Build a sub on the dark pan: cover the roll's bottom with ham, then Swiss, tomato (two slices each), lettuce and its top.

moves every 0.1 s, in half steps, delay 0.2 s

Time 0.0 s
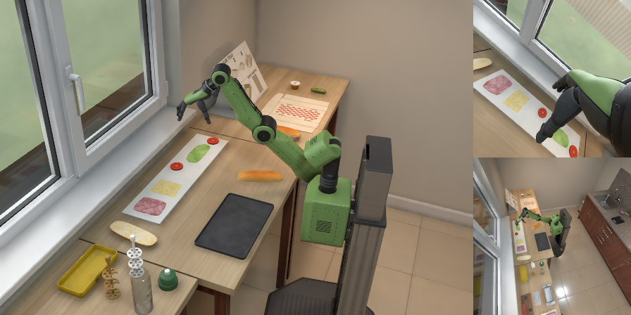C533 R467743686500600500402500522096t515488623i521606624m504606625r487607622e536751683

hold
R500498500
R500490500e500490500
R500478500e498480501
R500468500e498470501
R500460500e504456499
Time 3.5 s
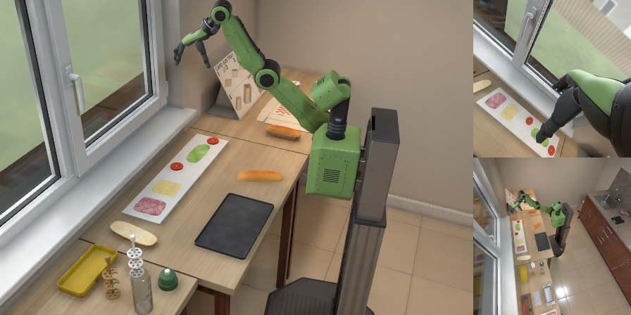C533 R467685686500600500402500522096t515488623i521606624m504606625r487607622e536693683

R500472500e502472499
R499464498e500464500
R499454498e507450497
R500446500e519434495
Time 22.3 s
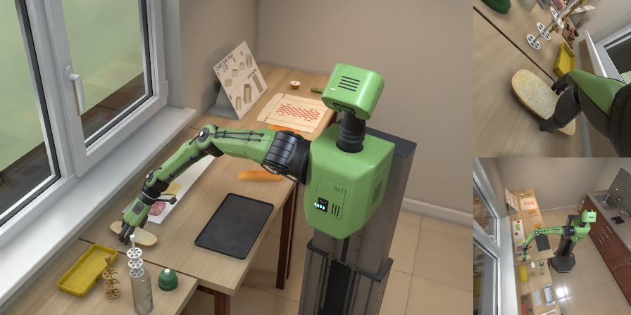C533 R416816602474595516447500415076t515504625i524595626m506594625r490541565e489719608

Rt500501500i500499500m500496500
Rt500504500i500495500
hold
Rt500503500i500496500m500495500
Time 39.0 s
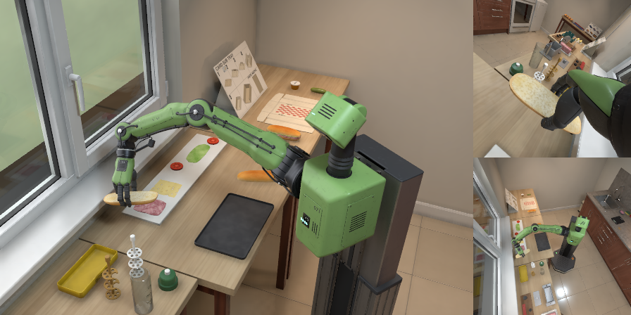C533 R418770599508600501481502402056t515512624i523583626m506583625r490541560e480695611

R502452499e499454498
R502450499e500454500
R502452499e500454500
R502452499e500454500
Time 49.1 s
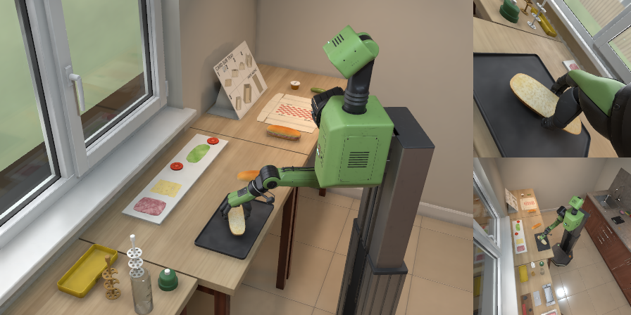C533 R510812620495599514400496491056t515512624i523583626m506583625r490541560e609765631

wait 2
Rt500503500i501498500
R500498500t500501500i500499500m500499500
R500496500t500499500i500501500m500501500
R500492500t500498500i499503500m500503500
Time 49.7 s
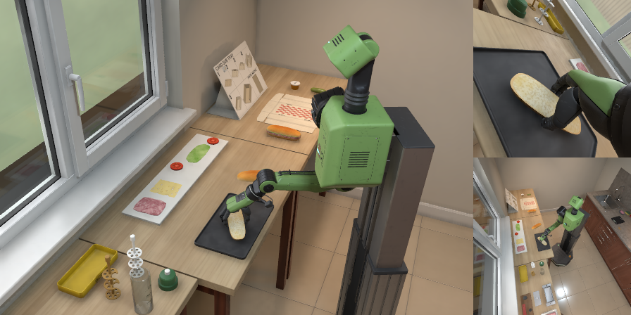C533 R510815619499599515401500489056t515512624i523583626m506583625r490541560e607766627

R500480500t500497500i500504500m500504500
R500464500t500495500i500505500m500505500
R500448500503500501500t500487500i500512500m500511500r500499503
R500434500t500487500i500511500m500511500r500499505
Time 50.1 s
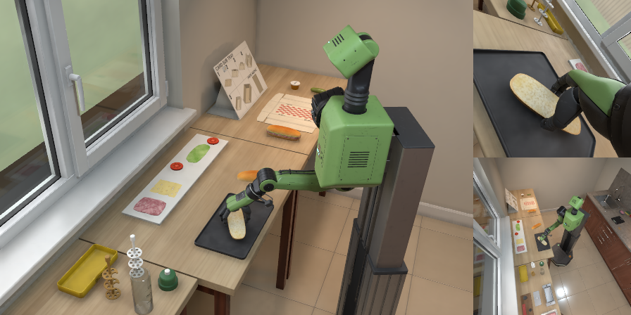C533 R510813619499599515401500490061t515510625i523585626m506586625r490541560e607766627

R500428500504500500500
R499430498r500500503
R499456498
Rr500500501
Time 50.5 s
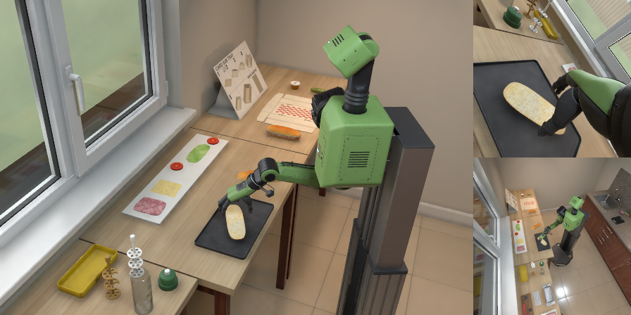C533 R510801619498599517401499490087t515496625i524597626m507597626r490540564e605766629

hold
hold
R500500500i500501500m500499500
Rt501499500i498503500m499486498
Rt501496499i495505499m498459483
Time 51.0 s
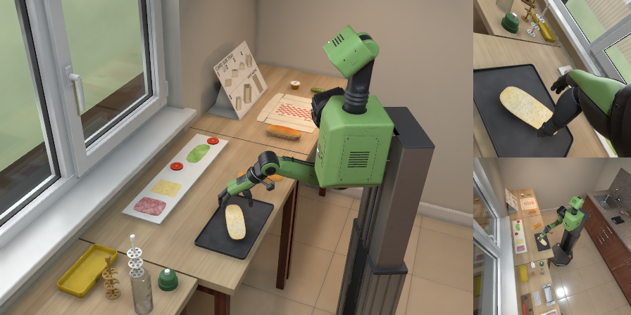C533 R510795619498598517401500490088t515495625i524598626m507598626r490540566e603767630

Rt500494499i493506498m499453464
Rt500494498i494504498m501465454
Rt500497499
hold
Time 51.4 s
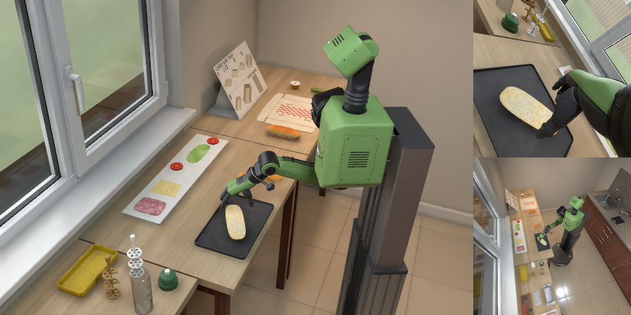C533 R510795619498598517401500490074t515491624i519603625m505558608r490540566e603767630

Rt500499500m500499496
hold
R498500501t500506502i500495502m500500499
R479496506500500506500t500517502i500482502
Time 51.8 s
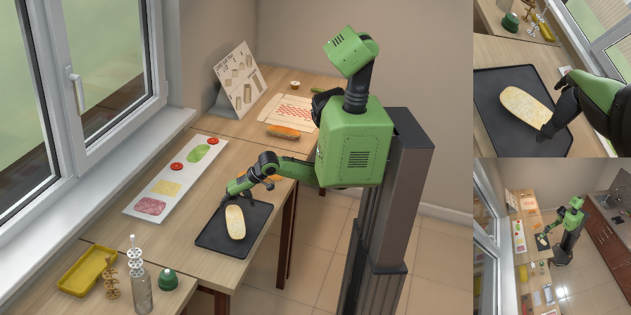C533 R510795619498598517401500490072t515488623i515605623m506544575r490540566e603767630

R454492513500502513500t500511501
R428494518499504520500t500510500i500489500
R410498523495506526500t500508499i500492499
R399498527493508528500t500510500i500496500
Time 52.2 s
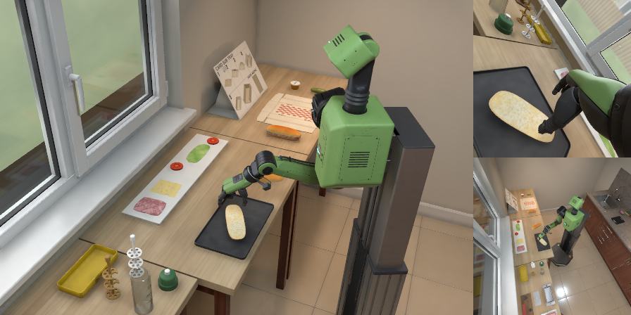C533 R503794621492598518401494490050t515501625i515588626m506544575r490540566e601767631

R395498529492510529500t500504500i500496500
R394500531489512523500t500504500
R395504533487516518500t500501500i500497500
R392506536485518512500t500510499i500489499m500500498r500500499
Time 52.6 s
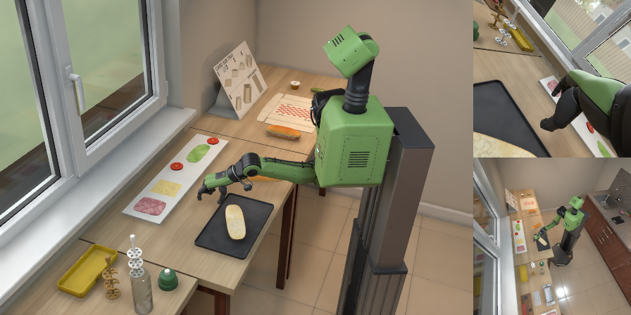C533 R485794625477596515403477496039t515510625i515583625m506544575r490540566e590768635

R392510536486520507500t500499500i500499500m500500499r500500501
R392510536486520503500t499500500i500503500r500500501
R391510534487520500500t500497500m500500501
R390510533487518499500
